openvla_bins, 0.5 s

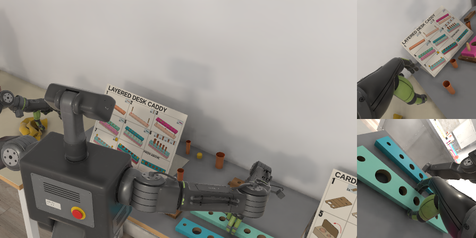R 212 394 1709, -22 79 58, -54 39 -74, 51, tips 15 14 124, 24 80 125, 6 80 125, -10 40 63, -21 40 56. L -528 11 1919, 27 69 67, -80 55 -25, 70, tips 15 -5 124, 24 -89 125, 6 -90 125, -10 -40 66, -21 -39 59. Base. Camera 1300, 4 -82 -57

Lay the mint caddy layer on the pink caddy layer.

129 115 120 128 128 128 98 128 129 128 128 127 128 128 127 128 128 128 125 128 128 126 128 128 128 128 128 128 186 128 128 128 128 128 128 128 128 128 128 128 128 128 128 128 128 128 128
